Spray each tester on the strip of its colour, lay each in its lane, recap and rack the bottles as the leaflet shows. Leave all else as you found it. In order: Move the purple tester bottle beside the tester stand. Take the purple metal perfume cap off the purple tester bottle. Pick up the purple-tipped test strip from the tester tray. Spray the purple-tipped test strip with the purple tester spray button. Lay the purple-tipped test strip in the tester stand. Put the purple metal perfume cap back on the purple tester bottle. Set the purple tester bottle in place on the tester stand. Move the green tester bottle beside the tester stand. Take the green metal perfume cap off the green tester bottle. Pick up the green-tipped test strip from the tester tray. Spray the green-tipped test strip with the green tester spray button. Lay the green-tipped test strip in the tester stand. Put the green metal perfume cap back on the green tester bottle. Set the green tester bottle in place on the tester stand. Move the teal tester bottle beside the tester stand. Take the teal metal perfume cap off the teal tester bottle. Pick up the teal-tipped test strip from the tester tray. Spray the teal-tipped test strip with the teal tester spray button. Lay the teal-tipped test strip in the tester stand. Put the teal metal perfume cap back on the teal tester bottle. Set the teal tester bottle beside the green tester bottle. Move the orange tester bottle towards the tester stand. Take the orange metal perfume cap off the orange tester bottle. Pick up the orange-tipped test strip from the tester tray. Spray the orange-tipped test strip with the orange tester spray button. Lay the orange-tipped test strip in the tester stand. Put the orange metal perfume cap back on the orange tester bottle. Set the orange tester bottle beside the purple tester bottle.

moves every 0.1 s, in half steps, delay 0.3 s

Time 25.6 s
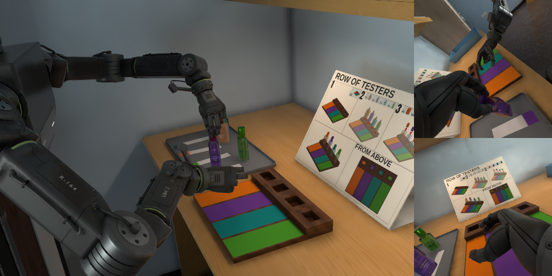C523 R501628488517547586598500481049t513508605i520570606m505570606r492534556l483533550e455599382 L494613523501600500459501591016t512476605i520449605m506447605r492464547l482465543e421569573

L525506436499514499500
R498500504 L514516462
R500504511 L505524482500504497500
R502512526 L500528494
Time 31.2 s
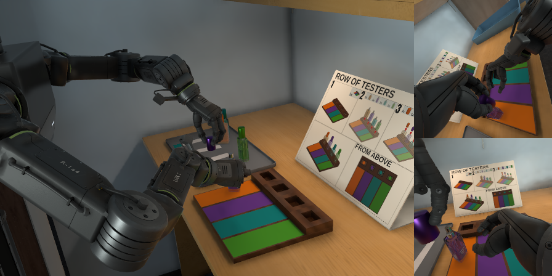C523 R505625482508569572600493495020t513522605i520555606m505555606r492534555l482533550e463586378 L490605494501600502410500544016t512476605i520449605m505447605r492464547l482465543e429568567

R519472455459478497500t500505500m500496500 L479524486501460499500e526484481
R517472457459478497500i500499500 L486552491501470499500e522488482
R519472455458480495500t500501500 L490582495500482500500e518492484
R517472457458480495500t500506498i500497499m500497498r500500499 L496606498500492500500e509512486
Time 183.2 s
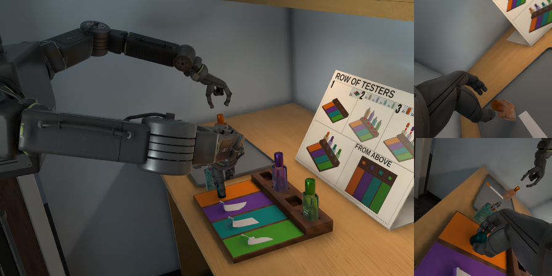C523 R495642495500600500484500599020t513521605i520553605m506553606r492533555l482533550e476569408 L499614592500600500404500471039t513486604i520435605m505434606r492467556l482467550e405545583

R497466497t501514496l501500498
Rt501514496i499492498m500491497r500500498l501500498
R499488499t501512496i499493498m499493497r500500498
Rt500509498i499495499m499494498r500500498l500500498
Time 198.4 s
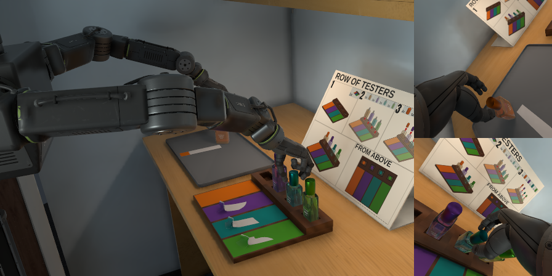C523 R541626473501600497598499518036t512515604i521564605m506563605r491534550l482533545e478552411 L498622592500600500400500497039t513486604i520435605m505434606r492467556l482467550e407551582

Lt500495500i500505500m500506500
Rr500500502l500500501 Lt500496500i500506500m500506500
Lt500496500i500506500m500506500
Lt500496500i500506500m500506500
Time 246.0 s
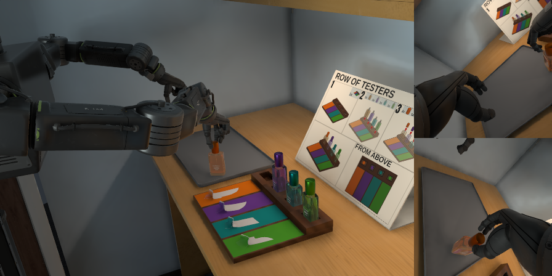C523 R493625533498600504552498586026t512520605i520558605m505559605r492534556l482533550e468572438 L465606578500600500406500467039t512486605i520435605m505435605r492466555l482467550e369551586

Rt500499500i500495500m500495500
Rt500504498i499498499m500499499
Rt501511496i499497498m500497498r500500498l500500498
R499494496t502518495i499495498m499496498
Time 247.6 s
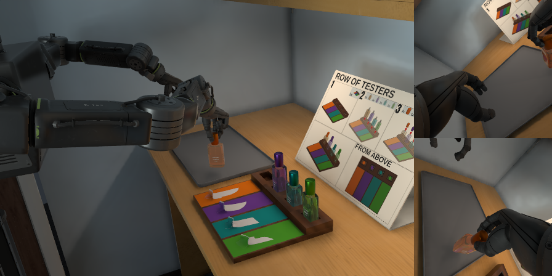C523 R493619533498600504552498586016t512525604i520554605m505554605r491534549l482533544e470569437 L465606578500600500406500467039t512486605i520435605m505435605r492466555l482467550e369551586

R502496493500506500500
R509496489501514499500
R521492481501526499500
R532492473501536499500
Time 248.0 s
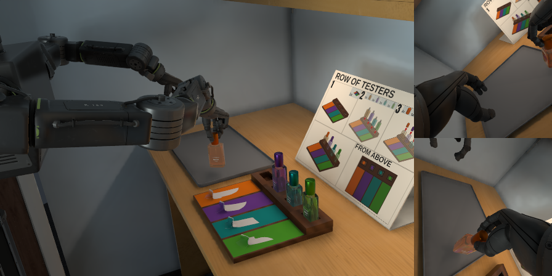C523 R493619533498600504552498585016t512525604i520554605m505554605r492534548l482533544e470569437 L465606578500600500406500467039t512486605i520435605m505435605r492466555l482467550e369551586

R544488465500542500500
R551488461500546500500
R556486457500546500500
R557488456500546497500
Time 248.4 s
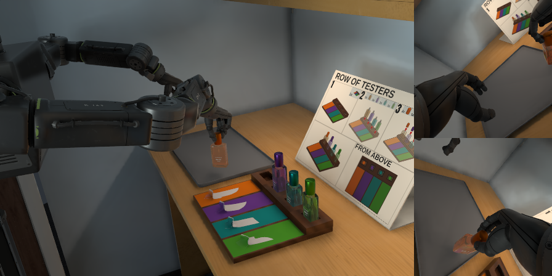C523 R497618530499600504565497576016t512525604i520554605m505554605r492534548l482533544e471568435 L465606578500600500406500467039t512486605i520435605m505435605r492466555l482467550e369551586

R558488454500546497500
R558488457500548497500e503486503
R558486457500548500500
R558486457499546499500
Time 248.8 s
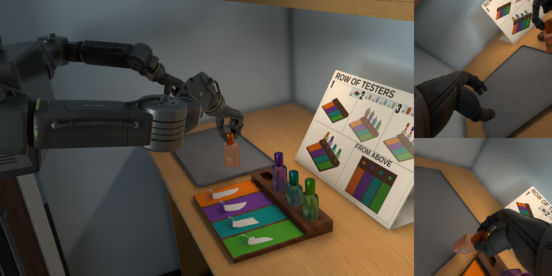C523 R507617523500600505583497556016t512525604i520554605m505554605r492534548l482533544e471568433 L465606578500600500406500467039t512486605i520435605m505435605r492466555l482467550e369551586

R557486456499546499500
R553486457499546499500
R548490461500546497500
R541494468500542497500
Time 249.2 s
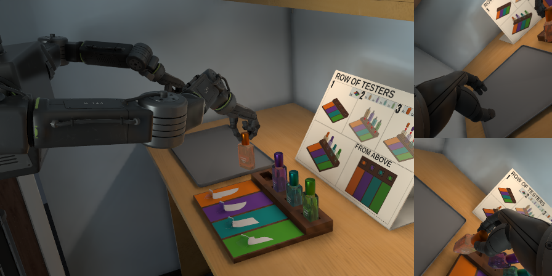C523 R518615516502600504595497531016t512525604i520554605m505554605r492534548l482533544e472565434 L465606578500600500406500467039t512486605i520435605m505435605r492466555l482467550e369552586

R528506477501532499500
R518514484500522500500
hold
R500506494499506499500
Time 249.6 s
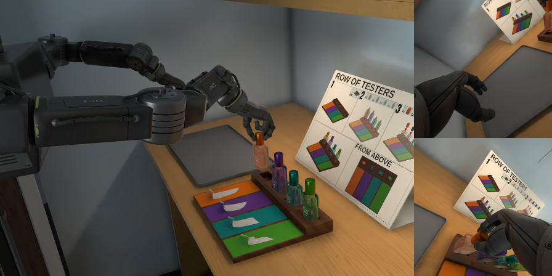C523 R526614510503600504600496506016t512525604i520554605m505554605r492534548l482533544e471565437 L465606578500600500406500467039t512486605i520435605m505435605r492466555l482467550e369552586

hold
hold
hold
hold
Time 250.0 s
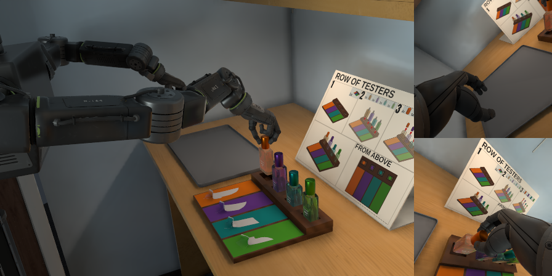C523 R528616509504600503600496498016t512525604i520554605m505554605r492534548l482533544e470565439 L465606578500600500406500467039t512486605i520435605m505435605r492466555l482467550e369552586

hold
R499504496501500501500t500513496i499492498r500501499l500501499
R500510494503502503500
R500518494
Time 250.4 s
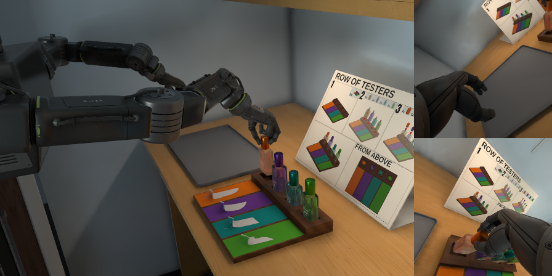C523 R528616509504600503600496498016t512525604i520554605m505554605r492534548l482533544e470565439 L465606578500600500406500467039t512486605i520435605m505435605r492466555l482467550e369552586

R499522496
R497526497r499501499l500501500
R497528497
R497524497
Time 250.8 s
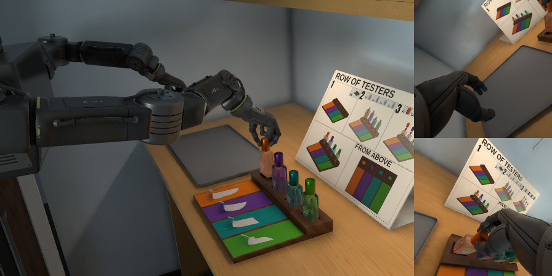C523 R528618509503600504600498497016t511525604i520553605m505554605r492535548l482534543e469567439 L465606578500600500406500467039t512486605i520435605m505435605r492466555l482467550e369552586

R497518497
hold
hold
hold
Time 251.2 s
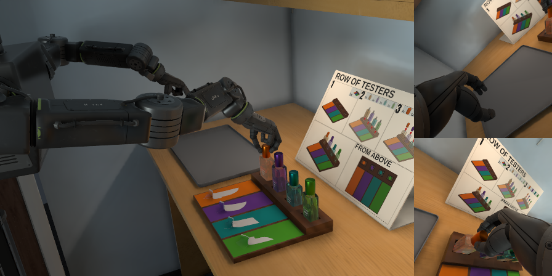C523 R528623509503600504600498497016t511525604i520553605m505554605r491536547l482535543e468569440 L465606578500600500406500467039t512486605i520435605m505435605r492466555l482467550e369552586

Rt501510497i499494498m500495498
R499498499t500503499i500498499m500498499
Rt500499500i500501500m500501500
R499496499t500499500i500502500
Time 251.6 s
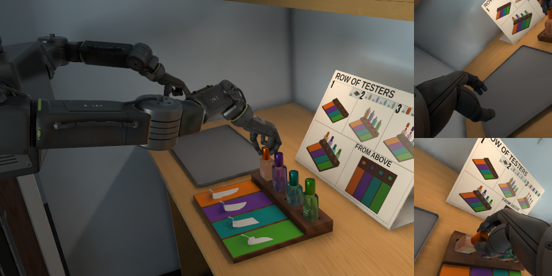C523 R528624509503600504600497497016t511525604i520553605m505554605r491536547l482535543e468569440 L465606578500600500406500467039t512486605i520435605m505435605r492466555l482467550e369552586

R499494496t500499500i500502500m500502500
R499490496t500498500i500503500m500503500 Lt500503500i500498500m500498500
R499470496t500495500i500506500m500506500r500499501l500500501 Lt500508500i500492500m500492500
R496448496t501491500i500509500m500508500r500498503l501498502e510470488 Lt500513500i500487500m500487500
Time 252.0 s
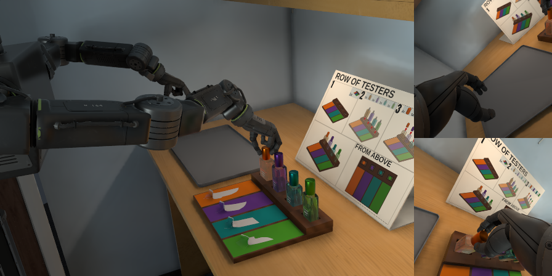C523 R528624509503600504600498497019t511523604i520555605m505555605r491536547l482535543e468569440 L465606578500600500406500467039t512486605i520435605m505435605r492466555l482467550e369552586

R488432490m500507500r500499505l500498505e521454475 Lt500516500i500484500m500484500
R477430481t501498500i500501500m500501500l500499503e526446460 Lt500517498i500484499m500483500
R457438466t501495500i500504500m500504500r500500502l500500502e532446446
R440446452501500501500t501490500i500509500m500510500r500500502l500500501e533438426 Li500495499
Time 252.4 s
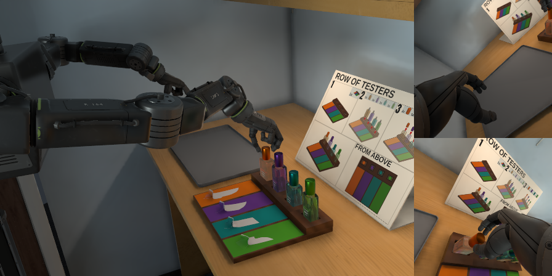C523 R528618509503600504600497497033t511517604i520563605m505562605r491534549l482534544e470565438 L465606578500600500406500467059t512496605i520425606m505425605r492466555l482467550e369552586

R422450439t501485500i500515500m500515500l500500501e530424415
R411450430t500483500i500517500m500517500r500500502l500500501e523406419 Le503500500
R414452430t500483499i500514500m500517500r500500502l501500501e513400431
R422458436l501500501e504408448
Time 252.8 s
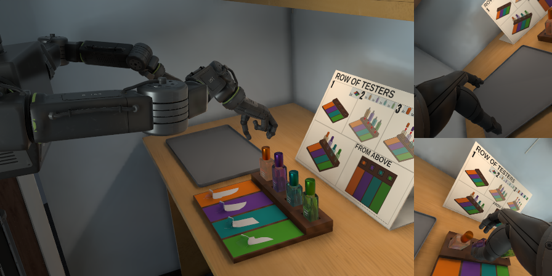C523 R521608503504600505600497497049t513509604i520570605m505570605r491534553l482533547e476555426 L465606578500600500406500467081t512510603i520411604m506411605r492466555l482467550e369551586

R441468451497500503500i500505499l500500501e497426467
R459478467r500500501l500500501e495448480
R478488482l500500501e496470493
hold
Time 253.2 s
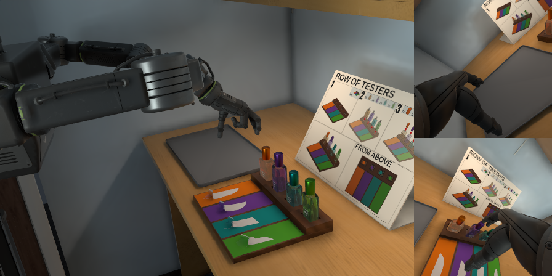C523 R507600493504600506600496497081t513490603i520587605m505589605r491534555l482533549e477539415 L465606578500600500406500467081t512510603i520411604m506410605r492466555l482467550e369551586

R496498496
hold
hold
hold
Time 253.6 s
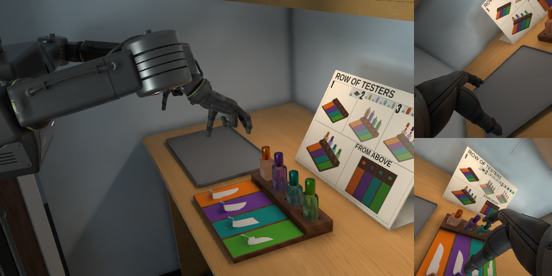C523 R504598490503600505600497497081t513489603i520589604m505590605r491534556l482533550e477535414 L465606578500600500406500467081t512510603i520411604m506410605r492466555l482467550e369551586

hold
hold
hold
hold
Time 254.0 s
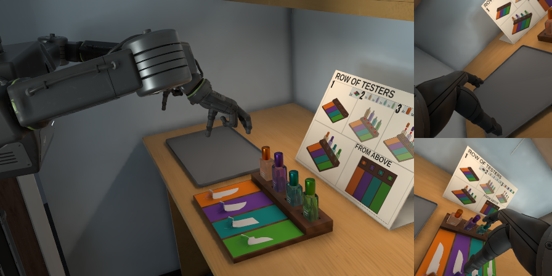C523 R504598490503600505600497497081t513489603i520589604m505590605r491534556l482533550e477535414 L465606578500600500406500467081t512510603i520411604m506410605r492466555l482467550e369551586

hold
hold
hold
hold
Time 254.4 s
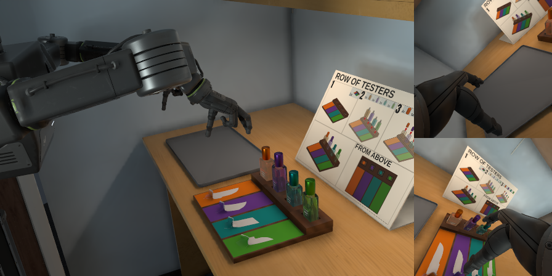C523 R504598490503600505600497497081t513489603i520589604m505590605r491534556l482533550e477535414 L465606578500600500406500467081t512510603i520411604m506410605r492466555l482467550e369551586

hold
hold
hold
hold
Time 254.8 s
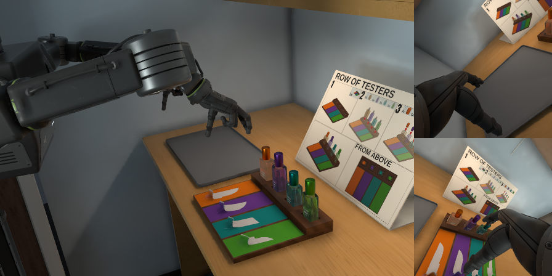C523 R504598490503600505600497497081t513489603i520589604m505590605r491534556l482533550e477535414 L465606578500600500406500467081t512510603i520411604m506410605r492466555l482467550e369551586

hold
hold
hold
hold
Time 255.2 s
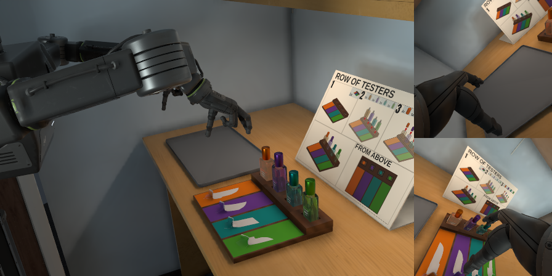C523 R504598490503600505600497497081t513489603i520589604m505590605r491534556l482533550e477535414 L465606578500600500406500467081t512510603i520411604m506410605r492466555l482467550e369551586

done
